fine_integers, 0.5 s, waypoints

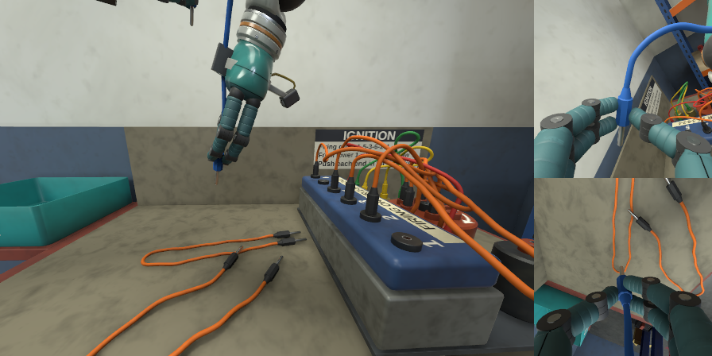R 489 45 1045, 15 40 -91, -93 -26 -27, 4, tips 0 -12 144, 12 8 146, -12 10 146. L 575 102 1301, 41 -91 -2, -72 -31 -63, 10, tips 0 14 145, 12 -12 147, -12 -13 147. Base. Head -4 13. Camera 201 -7 1070, 97 -7 -23, -7 -100 0
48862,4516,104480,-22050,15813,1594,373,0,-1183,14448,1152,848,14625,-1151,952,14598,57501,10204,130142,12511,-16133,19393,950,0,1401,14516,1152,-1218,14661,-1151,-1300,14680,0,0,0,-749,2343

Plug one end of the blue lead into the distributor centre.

49225,-182,111834,-22051,16156,1611,0,0,368,13730,1151,-450,14031,-1151,-278,14060,57234,8982,129659,12511,-16008,19397,0,0,86,13929,1151,-155,14247,-1151,-68,14222,-1,1,0,-751,2343
